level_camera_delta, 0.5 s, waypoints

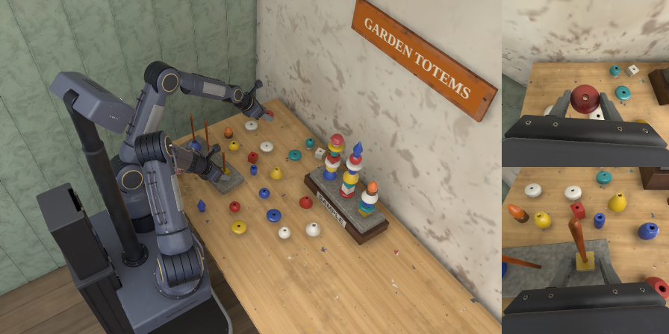R -112 1372 1132, 48 78 40, 64 0 -77, 52. L 62 1280 1368, 62 73 29, 43 0 -90, 54. Base. Camera 1428, 0 76 65, 100 0 0

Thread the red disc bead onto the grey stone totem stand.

R488411462500499500504 L500500500500500500490 B500500500
